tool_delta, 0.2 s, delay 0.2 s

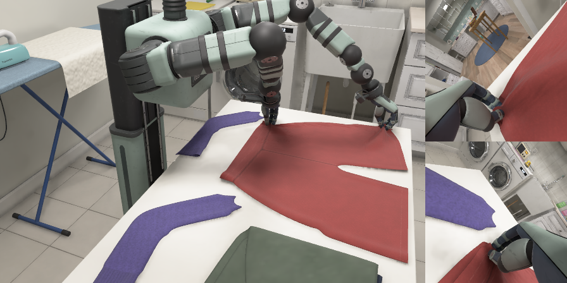R 183 628 1190, -1 100 -3, 30 3 95, 0, tips 11 39 101, 14 50 105, 3 51 105, -10 46 102. L 573 626 1155, 1 100 0, -95 1 31, 0, tips 10 -38 101, 15 -50 105, 4 -51 106, -10 -44 102. Base. Camera 640, 0 51 86, 100 1 0

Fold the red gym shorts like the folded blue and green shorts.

R499494485498500499500t505521488i502483493m501491496r500500500 L502502485500496498500t507477487i502520491m500512495r500500500 B500500500
